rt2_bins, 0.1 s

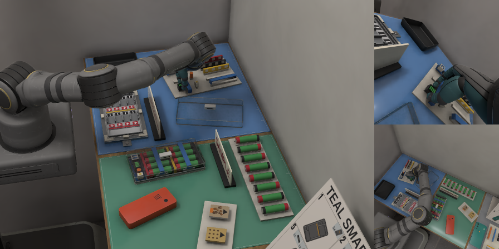R 501 112 33, 1 0 -100, -15 99 0, 9, tips 12 24 105, 13 55 105, 5 37 62. Base. Camera 228 -1201 1043, 16 74 -66, 98 -21 1

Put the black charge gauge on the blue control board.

0 128 128 128 128 128 128 246 128 129 128 128 126 128 128 128 128 128 128 128
